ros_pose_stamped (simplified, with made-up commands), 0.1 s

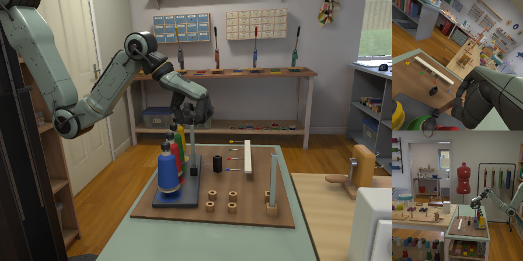R 600 33 1040, 1 1 -100, 99 12 2, 0, tips 22 46 127, 25 65 128, 8 52 80, -14 50 72. Camera 846 -698 1282, -30 90 -31, 95 30 -4
pose: {position: {x: 0.5997, y: 0.0326, z: 1.0403}, orientation: {x: 0.663, y: 0.749, z: 0.007, w: 0.004}}
gripper: {position: 0.0000}
thumb: {thumb_x: 0.0225, thumb_y: 0.0463, thumb_z: 0.1266}
index: {index_x: 0.0253, index_y: 0.0649, index_z: 0.1282}
middle: {middle_x: 0.0084, middle_y: 0.0524, middle_z: 0.0797}
ring: {ring_x: -0.0137, ring_y: 0.0497, ring_z: 0.0718}

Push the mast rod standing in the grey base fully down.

pose: {position: {x: 0.6078, y: 0.0448, z: 1.0472}, orientation: {x: 0.710, y: 0.704, z: 0.008, w: 0.008}}
gripper: {position: 0.0174}
thumb: {thumb_x: 0.0220, thumb_y: 0.0309, thumb_z: 0.1299}
index: {index_x: 0.0233, index_y: 0.0829, index_z: 0.1302}
middle: {middle_x: 0.0084, middle_y: 0.0522, middle_z: 0.0852}
ring: {ring_x: -0.0137, ring_y: 0.0487, ring_z: 0.0798}
